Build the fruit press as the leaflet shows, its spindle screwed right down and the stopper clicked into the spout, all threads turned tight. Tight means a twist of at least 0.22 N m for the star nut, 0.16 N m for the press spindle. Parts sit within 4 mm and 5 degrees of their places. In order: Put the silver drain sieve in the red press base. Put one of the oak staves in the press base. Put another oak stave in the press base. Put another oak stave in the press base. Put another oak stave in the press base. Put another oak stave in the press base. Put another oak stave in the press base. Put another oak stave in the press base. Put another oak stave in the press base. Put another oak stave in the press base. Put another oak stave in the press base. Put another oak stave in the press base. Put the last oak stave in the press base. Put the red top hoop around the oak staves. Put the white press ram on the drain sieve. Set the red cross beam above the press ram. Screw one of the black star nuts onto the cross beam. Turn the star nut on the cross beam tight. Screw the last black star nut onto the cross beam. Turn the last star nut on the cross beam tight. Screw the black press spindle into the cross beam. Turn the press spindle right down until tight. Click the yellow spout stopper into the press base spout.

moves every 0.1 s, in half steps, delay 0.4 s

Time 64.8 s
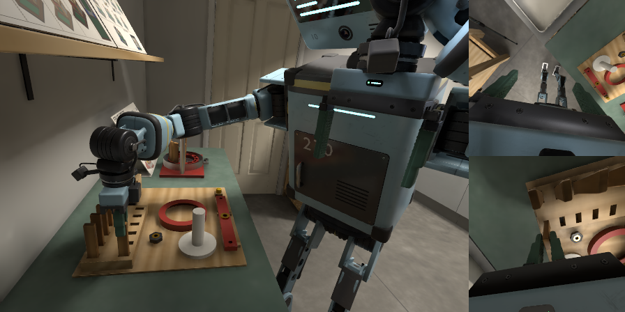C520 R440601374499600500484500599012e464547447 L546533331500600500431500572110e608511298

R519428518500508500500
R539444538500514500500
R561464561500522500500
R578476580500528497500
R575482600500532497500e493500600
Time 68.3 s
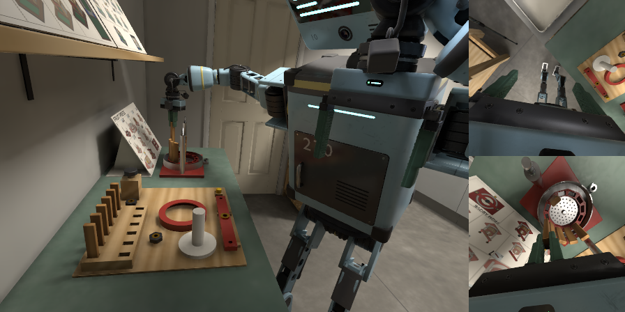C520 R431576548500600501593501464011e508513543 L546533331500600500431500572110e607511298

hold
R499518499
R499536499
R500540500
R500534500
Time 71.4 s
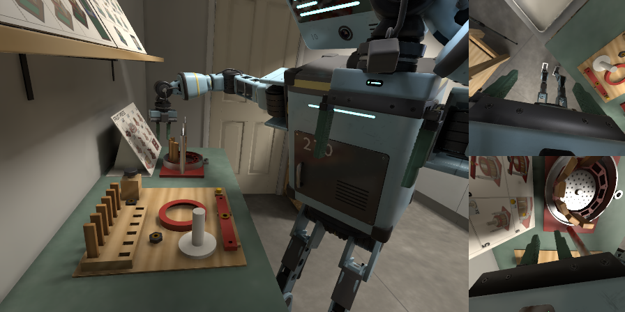C520 R427585515499600501588500547030e499517540 L546533331500600500431500572110e607511298

R487496396500438500500
R485496388500438500500
R482496379500444500500
R484496375500452500500
R484496375500460500500e443524419
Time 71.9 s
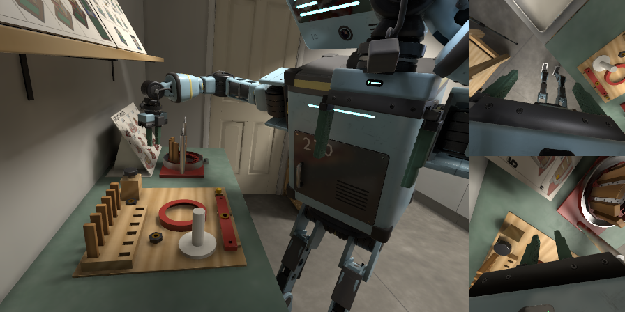C520 R424584493500600500551500586030e488521532 L546533331500600500431500572110e607511298

R484496375499468501500
R482494374499478501500
R484498375500484500500
R485500388500490500500
R488510412
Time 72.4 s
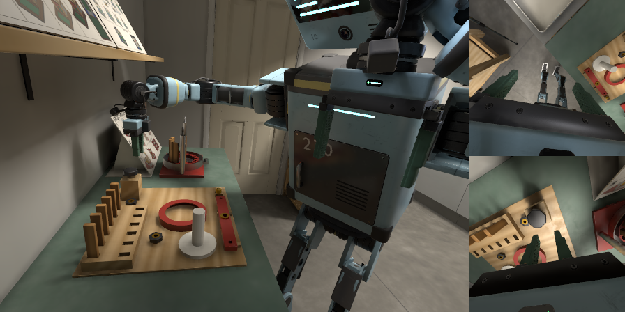C520 R419583458500600501498499600030e472529513 L546533331500600500431500572110e607510298

R493524443
R497538473
R497534494
R499518501
hold
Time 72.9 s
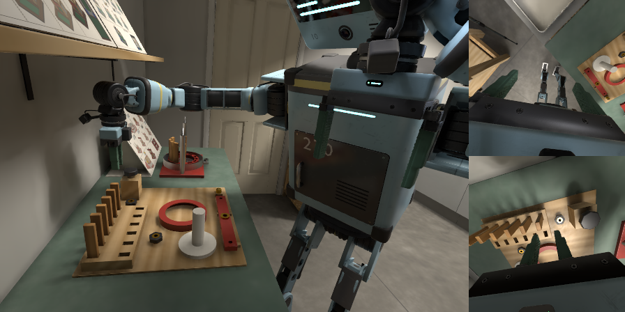C520 R415584427501600500484500599030e461534488 L546533330500600500431500572110e608510298

hold
R500522500
R500546500501498501500
R500554500
R499546499499500501500
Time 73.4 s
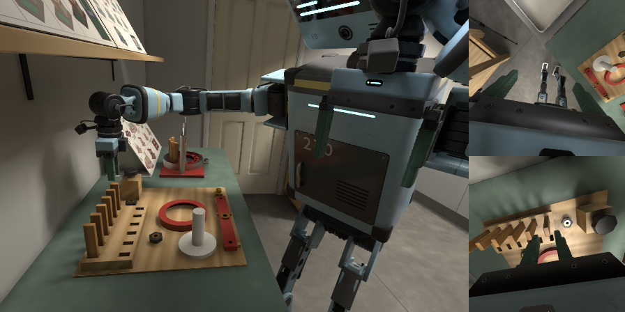C520 R414590423500600500484500599030e461536484 L546533331500600500431500572110e608510298

R500528500
hold
hold
hold
R500500500500500500470
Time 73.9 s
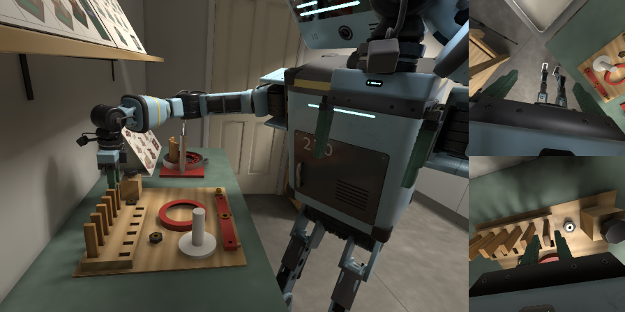C520 R414600423499600500483500599030e462540484 L546533331500600500431500572110e608510298

hold
hold
hold
R500494500
R500464500
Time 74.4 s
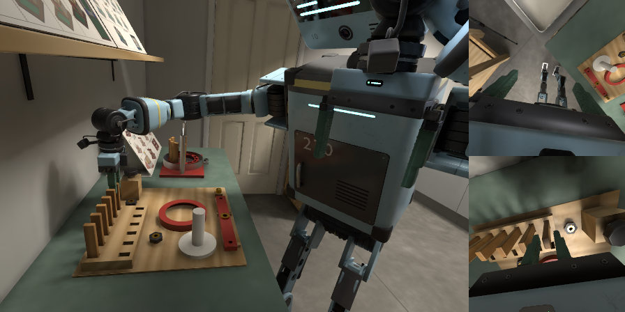C520 R414601423499600500484500599027e462540484 L546533331500600500431500572110e608510298

R503432503
R521426513500498500500
R545438527501496499500e507468548
R572454544501494499500
R596466558501492499500
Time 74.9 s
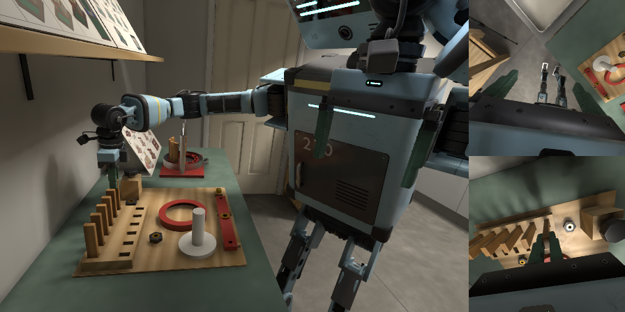C520 R414596423499600500484500599011e462539484 L546533331500600500431500572110e608511298

R607472564501490499500
R608474568500490497500
R601472575500490497500
R592470583500490497500
R581470594501488499500
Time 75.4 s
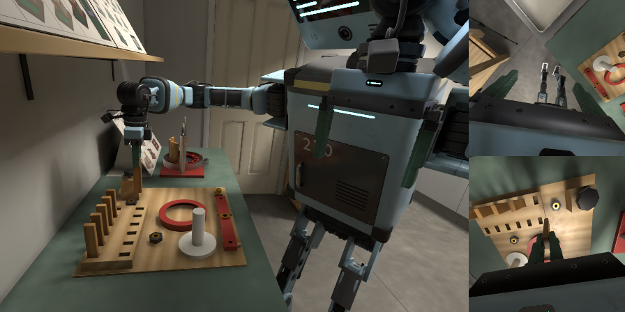C520 R432581434498600500478499598011e465532500 L546533331500600500431500572110e607511298

R569468602501488499500
R555466610500488497500e602468585
R541466616500488497500
R531468620501486499500
R519468622501486499500
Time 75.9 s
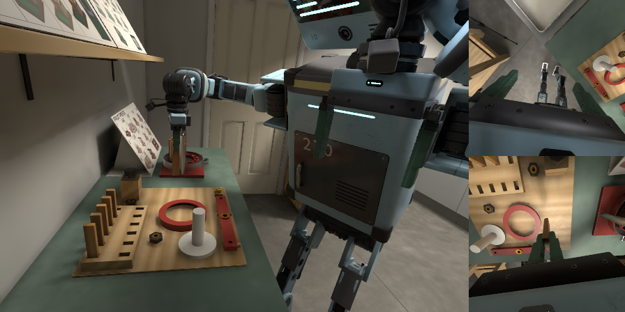C520 R455574453498600500469499595011e481524526 L546533331500600500431500572110e607511298

R508468622501488499500e604494540
R499470622500488500500e594502529
R487474623500488500500e572502518
R477478624501488499500e551500510
R461484619503488500500e527500505
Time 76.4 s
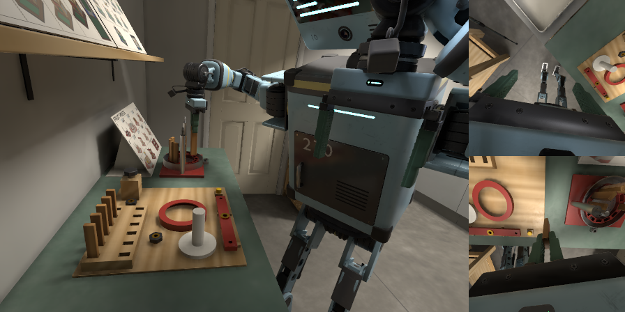C520 R466564489499600501457499590011e512516546 L546533331500600500431500572110e607511298

R449488615501488501500e504482499
R435492609501490501500e480472494
R425496604501490501500
R417506598501490501500
R417520592501492501500
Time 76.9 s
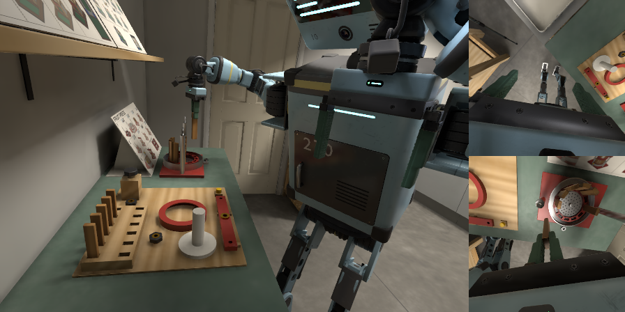C520 R460558522500600501447499585011e530517551 L546533331500600500431500572110e607511298

R434544573501492501500
R453568550504494502500e459524489
R474592525e479528495
R489606505501498501500e490524498
R496590498e494520500
